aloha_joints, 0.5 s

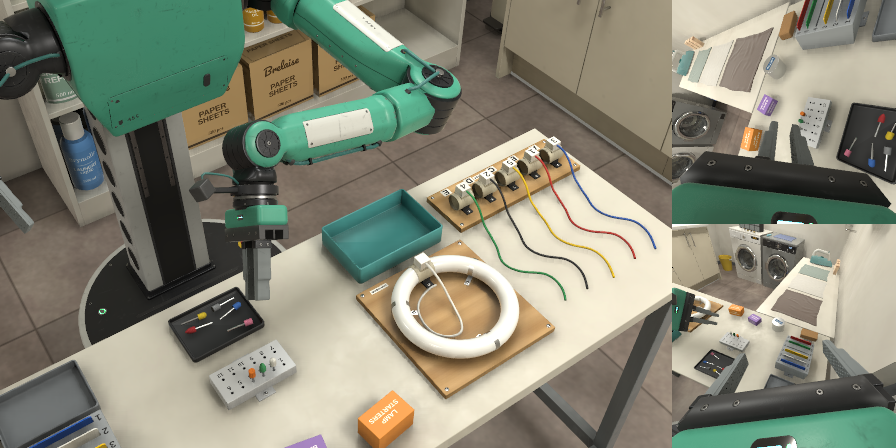R joints 12 67 28 135 -104 79 4, 488 -396 327, 84 24 -50, 41 -87 28, 110. L joints 74 16 -74 106 -140 76 -4, 622 -100 159, 63 -39 -67, -76 -15 -63, 19. Torso joints 569. Camera 1302 -408 1048, -59 38 -71, 56 83 -1
[1.297, 0.276, -1.292, 1.852, -2.451, 1.324, -0.064, 0.17, 0.216, 1.176, 0.485, 2.358, -1.819, 1.381, 0.063, 1.00, 0.569]

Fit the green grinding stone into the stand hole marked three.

[1.289, 0.287, -1.292, 1.878, -2.486, 1.314, -0.046, 0.17, 0.215, 1.176, 0.485, 2.358, -1.820, 1.381, 0.063, 1.00, 0.569]
